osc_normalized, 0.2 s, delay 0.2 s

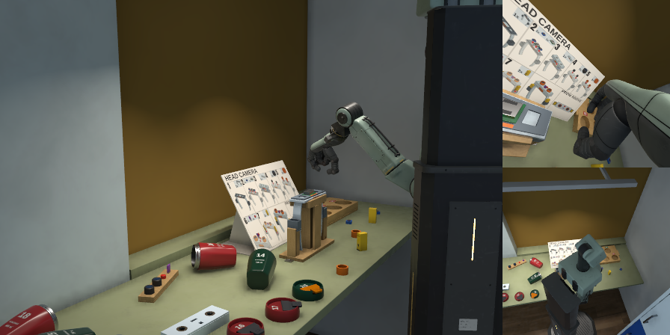R 353 331 1030, 21 -12 -97, 75 66 8, 20, tips 23 29 129, 23 84 131, 8 52 89, -13 48 80. Base. Camera -1406 485 1327, 99 6 -16, 6 -100 -1

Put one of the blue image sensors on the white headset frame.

[0.246, -0.141, -0.078, 0.049, 0.040, -0.205, 0.65, 0.000, 0.000, 0.000, 0.000, 0.000, 0.000, 0.000, 0.000, 0.000, 0.000, 0.000, 0.000, 0.000, 0.000, 0.000]
